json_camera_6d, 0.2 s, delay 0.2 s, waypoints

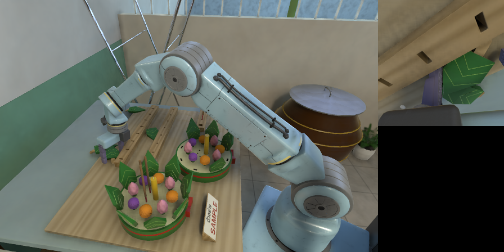R -255 89 794, -7 87 49, -50 39 -77, 66. Base. Camera 547, 1 -83 -56
{"arm": {"position": [-0.255, 0.089, 0.794], "rotation": [0.861, 0.303, -0.409, -0.504, 0.394, -0.769], "gripper": 0.066}, "base": [0.000, 0.000, 0.000]}

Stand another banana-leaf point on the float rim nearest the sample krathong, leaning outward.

{"arm": {"position": [-0.256, 0.090, 0.794], "rotation": [0.861, 0.302, -0.408, -0.503, 0.393, -0.770], "gripper": 0.042}, "base": [0.000, 0.000, 0.000]}
